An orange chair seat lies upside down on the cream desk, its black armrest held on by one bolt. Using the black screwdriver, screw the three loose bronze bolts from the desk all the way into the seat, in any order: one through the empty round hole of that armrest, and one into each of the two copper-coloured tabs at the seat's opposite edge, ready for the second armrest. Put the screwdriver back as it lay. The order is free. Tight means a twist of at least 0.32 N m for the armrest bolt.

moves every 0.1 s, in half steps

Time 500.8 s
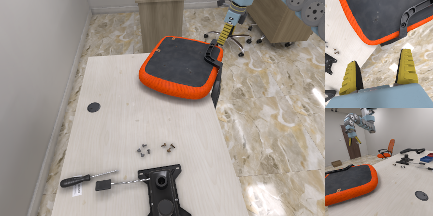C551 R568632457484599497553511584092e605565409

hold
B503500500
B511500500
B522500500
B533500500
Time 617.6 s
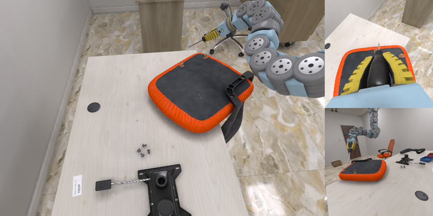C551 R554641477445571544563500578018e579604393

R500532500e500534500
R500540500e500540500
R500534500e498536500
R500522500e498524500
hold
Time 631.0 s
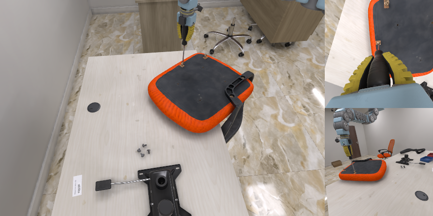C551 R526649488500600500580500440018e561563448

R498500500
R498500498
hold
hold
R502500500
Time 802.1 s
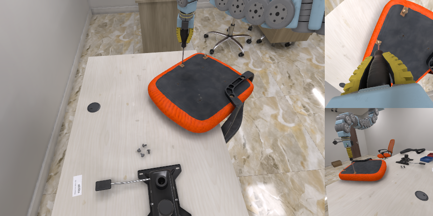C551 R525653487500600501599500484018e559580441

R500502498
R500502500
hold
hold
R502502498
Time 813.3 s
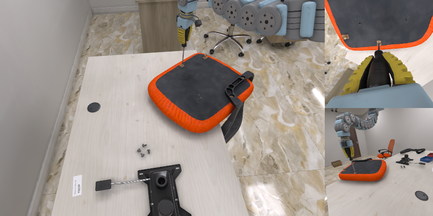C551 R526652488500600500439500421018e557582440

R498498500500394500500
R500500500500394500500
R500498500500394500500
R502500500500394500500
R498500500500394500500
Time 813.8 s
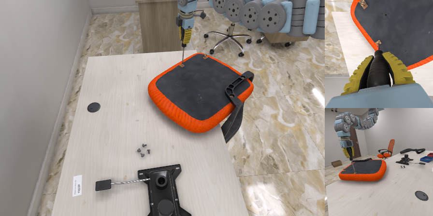C551 R525653487500600500545500411018e557581441

R500500500502392500500
R498500500502390500500
R500502502500390500500
R500498502500412500500
R500498500500456502500
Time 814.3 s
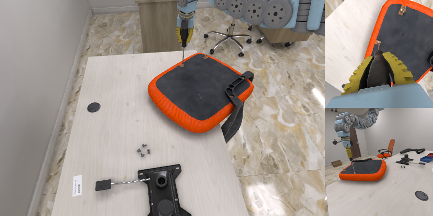C551 R525653487500600500598500482018e558579442

R500500500500488502500
hold
hold
hold
R498500500
hold
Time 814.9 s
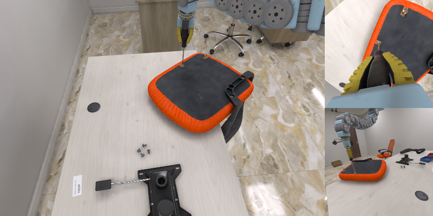C551 R526653488500600500599500484018e559580442

R500502500
hold
hold
hold
R500500498
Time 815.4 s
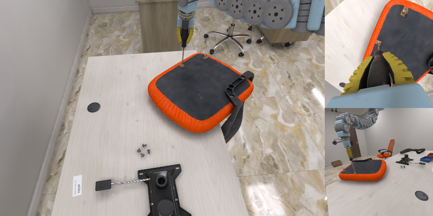C551 R525653488500600500599501484018e559580442

hold
hold
hold
R500502498
hold
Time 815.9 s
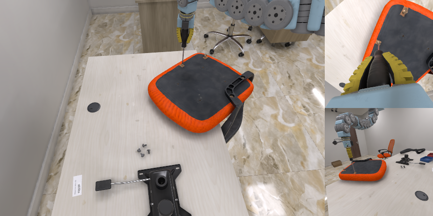C551 R525653487500600500599500484018e559580441

hold
R500500500
hold
hold
hold
R498500500
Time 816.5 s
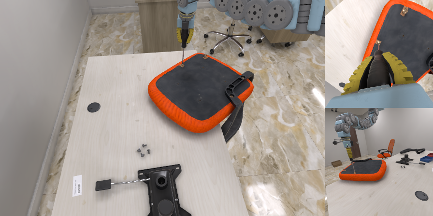C551 R526653487500600500599500484018e559580441

hold
hold
hold
R500502500
R500506500498506500500
R500504500498546500500
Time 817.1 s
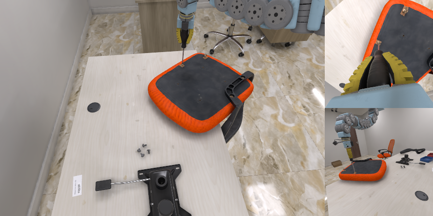C551 R525654487500600500598500482018e558579442

R502502500500588500500
R502502498500604500500
R500504500500608500500
R502504500500610500500
R502502498500610500500
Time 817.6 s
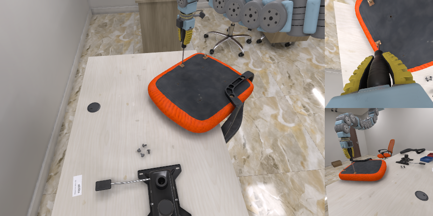C551 R526654487499600500542500409018e558582440

R502502500500608500500
R502502500500608498500
R502504500500610498500
R502504500498608498500
R502502500500608500500
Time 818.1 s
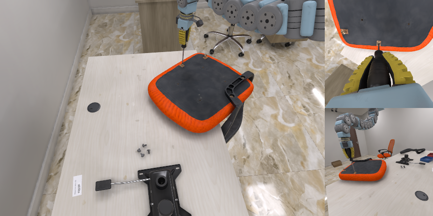C551 R525654488499600500443499418018e557582440

R502502498500608498500
R502502498500610498500
R502502498498610500500
R502502498498608500500
R500502500498608498500
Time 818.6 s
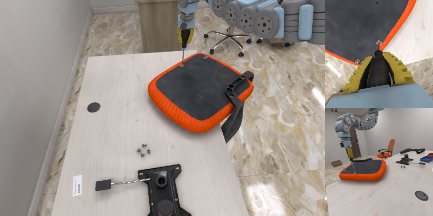C551 R526654487499600500400499498018e557583439

R500502498498608498500e485482496
R502502498500608500500
R500502496500610500500
R500502500498612498500
R500502500498612498500
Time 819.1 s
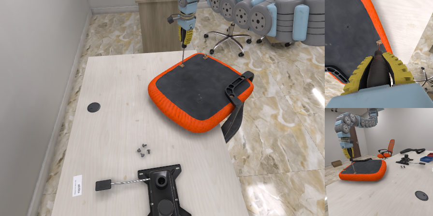C551 R526654488499600499458500591018e553577439

R500502496500606498500
R500502496502598498500
R500502496500564498500
R502502498500524500500
hold
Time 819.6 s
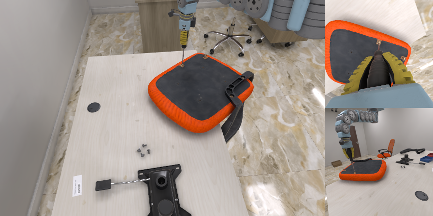C551 R526654487500600500527500596018e548567439

hold
R500498498500486500500
R500494498500476500500e500508496
R500492500498482500500
R500494500498486500500
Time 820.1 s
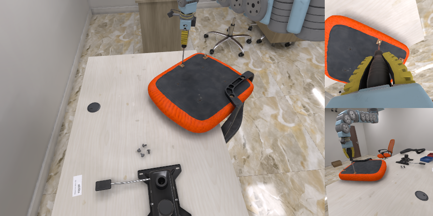C551 R526653487499600500516500599018e548568438

R498494500500454498500
R498496502500414498500e514536498
R502500502500396500500
R502502502500390502500
R498502500500388502500
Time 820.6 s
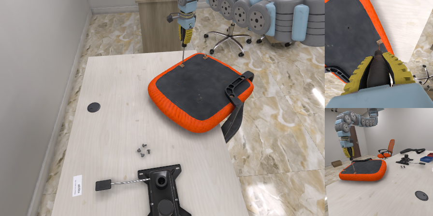C551 R526652487500600500452500588018e553578438

R500500502498390500500
R500498502498390500500
R498498502500390500500
R500500500500390500500
R500500500500390500500
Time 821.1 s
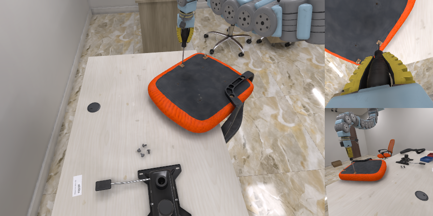C551 R525652487500600500401500489018e555581439

R500500502500390500500
R500502500500394500500
R500500498500396500500
R500500500500396500500
R500500500500394500500
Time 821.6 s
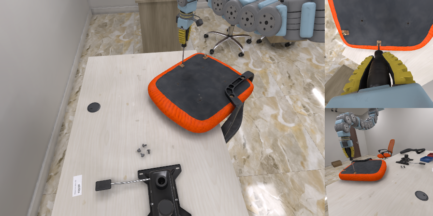C551 R525653487500600500458500409018e556582440

R500498500500394500500
R500500500500394500500
R500500502500394500500
R500500500500394500500
R500502498500394500500
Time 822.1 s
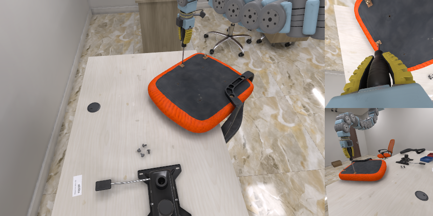C551 R525653487500600500556500417018e557581440

R500502500500394500500
R500500502500392500500
R500498502500412500500
R498498500500456502500
R498498500
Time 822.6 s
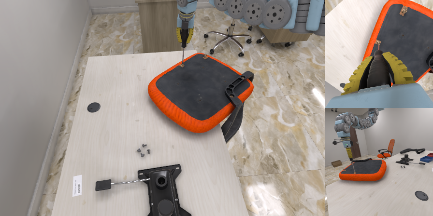C551 R525653487500600500598500483018e558580441

hold
R500498502502500500500
hold
hold
hold
